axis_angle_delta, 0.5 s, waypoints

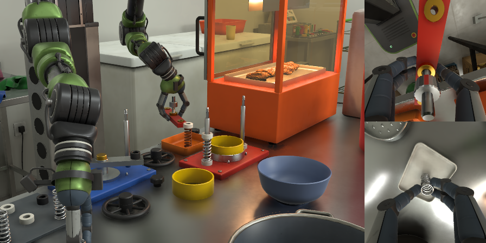R 703 -547 68, -1 0 -100, -74 68 0, 16, tips 0 -15 145, 12 18 147, -12 17 146. L 210 227 33, 0 0 -100, 49 87 0, 29, tips 0 25 145, 12 -21 145, -12 -21 146. Base. Camera 1282 -932 488, -63 72 -29, 75 66 0

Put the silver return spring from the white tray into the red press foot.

right position: 0.0 0.0 12.7; gripper: 0.1; thumb: 0.0 1.0 -0.4; index: 0.0 -1.2 -0.4; middle: 0.0 -0.9 -0.3
left position: 0.0 0.0 12.9; rotation: -0.95 -0.31 0.01 0.1; gripper: 1.4; thumb: 0.0 -3.4 -1.6; index: 0.0 3.0 -1.5; middle: 0.0 2.9 -1.3
base: 0.0 0.0 0.0
